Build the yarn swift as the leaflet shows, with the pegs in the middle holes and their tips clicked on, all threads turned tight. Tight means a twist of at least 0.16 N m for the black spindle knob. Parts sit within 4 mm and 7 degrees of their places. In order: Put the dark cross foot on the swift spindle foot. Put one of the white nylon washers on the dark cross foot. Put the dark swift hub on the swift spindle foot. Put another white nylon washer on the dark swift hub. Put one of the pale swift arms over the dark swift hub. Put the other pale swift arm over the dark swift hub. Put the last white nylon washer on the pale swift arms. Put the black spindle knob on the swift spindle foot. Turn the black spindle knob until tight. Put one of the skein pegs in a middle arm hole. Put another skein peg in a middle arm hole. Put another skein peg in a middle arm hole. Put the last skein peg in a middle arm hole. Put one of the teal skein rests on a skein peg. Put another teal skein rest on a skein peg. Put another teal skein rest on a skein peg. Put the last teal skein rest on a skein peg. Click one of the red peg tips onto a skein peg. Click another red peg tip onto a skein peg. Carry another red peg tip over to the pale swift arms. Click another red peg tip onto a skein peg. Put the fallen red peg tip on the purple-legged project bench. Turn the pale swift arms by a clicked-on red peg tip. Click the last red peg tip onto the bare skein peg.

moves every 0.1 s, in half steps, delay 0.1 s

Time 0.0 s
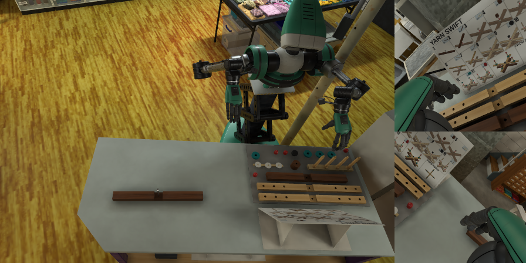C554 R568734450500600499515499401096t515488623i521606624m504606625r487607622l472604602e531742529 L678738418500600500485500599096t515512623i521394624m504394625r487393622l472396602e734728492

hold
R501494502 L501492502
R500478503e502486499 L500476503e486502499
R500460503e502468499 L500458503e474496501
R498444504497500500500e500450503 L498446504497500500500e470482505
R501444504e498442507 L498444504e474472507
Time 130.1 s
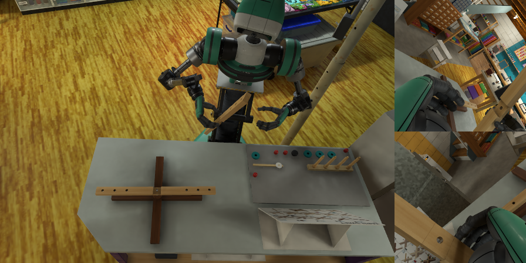C554 R541727427586532460451530418030t514524624i522569626m503569625r487568622l472565609e483758527 L597730436401503511510477597052t515487624i521420625m504419625r488420621l473417610e686775515

R407538494527526516500 L540624534525494489500
R408536496527526516500 L543620540523494487500
R409536497527526516500 L547616544525492486500
R409536500527524516500 L551614549525492486500
R409536503527524516500 L553612552524492485500
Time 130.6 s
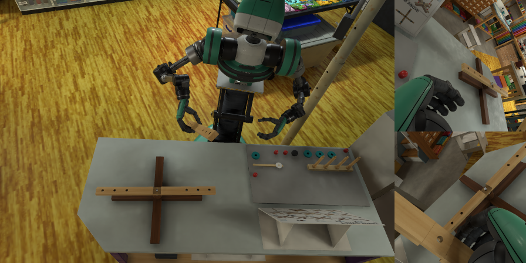C554 R520737425572552453432538438030t515525624i522569626m503569625r487568621l472565609e478752529 L607758444401509506502458591052t515487624i521420625m504419625r488420621l473417610e690774536

R408536504527526516500 L555608556525492483500
R409536505527526516500 L557604559524492482500
R410536507527526516500 L561600561524492482500
R410536510526524514500 L567598564523490480500
R409536511526524514500i498471489m501487495 L569592567523490477500
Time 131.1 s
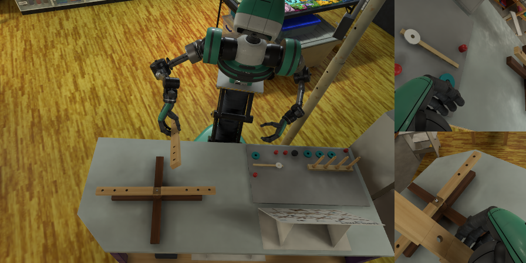C554 R493748426551573455414540467030t515525624i522569626m503569625r487568621l472565609e473744529 L623789460403523502487438578052t515487624i521420625m504419625r488420621l473417610e692762562

R408536514526524514500 L569584567523492477500
R408536514526526517500 L567576561521492479500
R410536515526524517500 L554558549515494484500
R411534517524524516500 L536538532509496489500
R410534518524524516500 L519516515505498493500
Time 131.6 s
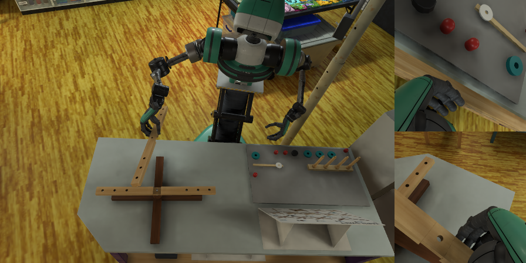C554 R469759429531588465405532495029t516525624i520570626m503568625r487567621l472565609e473740526 L638808475408539500470430565052t515487624i521420625m504419625r488420621l473417610e692752574

R411536520524524516500
R412536521526524514500 L500500500
R412536524526524514500
R412536527524524516500 L500500500
R413536526523522517500
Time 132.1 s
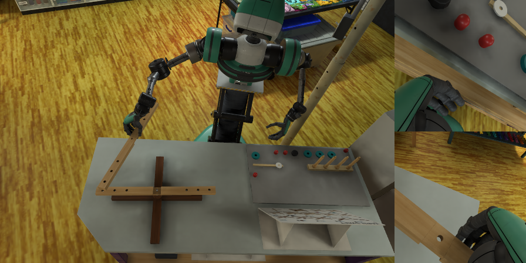C554 R445769435514597482404518521029t516525624i520570626m503568625r487567621l472565609e474739520 L640810476409541500468430564052t515487624i521420625m504419625r488420621l473417610e692752574

R415534527523522514500
R420530525522520513500
R439522519516516512500
R461514510511510509500
R481506506
